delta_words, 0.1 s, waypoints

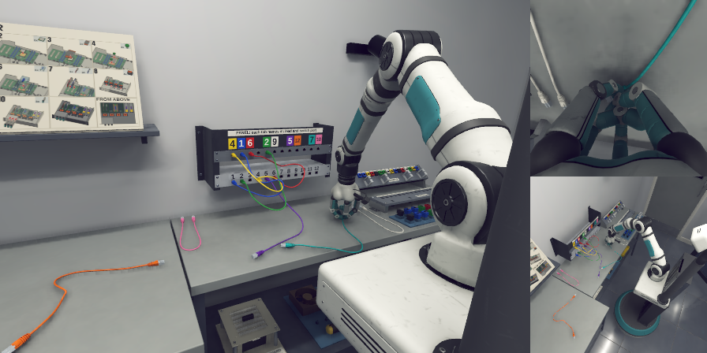R 310 432 982, 8 98 16, -89 0 46, 6, tips 0 -1 142, -14 4 115, 8 10 141, -6 18 142, 20 7 90. Base. Camera 1308, 0 27 96, 100 -2 0

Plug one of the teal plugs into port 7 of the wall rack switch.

R near 1 tipaway 0 close 6t500514489i496501493m496491494r500492497l499499503 B500500500
